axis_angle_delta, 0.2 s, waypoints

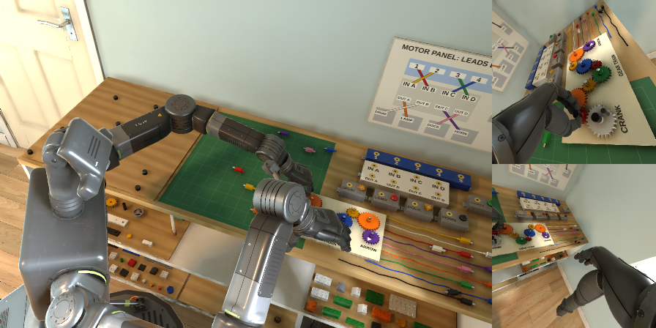R 565 -216 324, 0 0 -100, 100 0 0, 96, tips 15 -12 123, 21 106 124, 4 106 125, -13 107 122, -28 104 102. L 692 118 49, 0 0 -100, -97 26 0, 12, tips 15 -33 124, 23 -60 125, 6 -60 125, -10 -41 57, -22 -41 51. Base. Camera 268 -631 1058, 21 66 -72, 96 -27 4

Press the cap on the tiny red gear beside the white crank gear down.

right position: 0.0 0.0 0.0
left position: 0.0 -0.1 0.4; gripper: 1.3; thumb: 0.0 0.1 0.0; index: 0.0 -0.1 0.0; middle: 0.0 -0.1 0.0; ring: 0.0 0.1 0.1; little: 0.0 0.0 0.1
base: 0.0 0.0 0.0
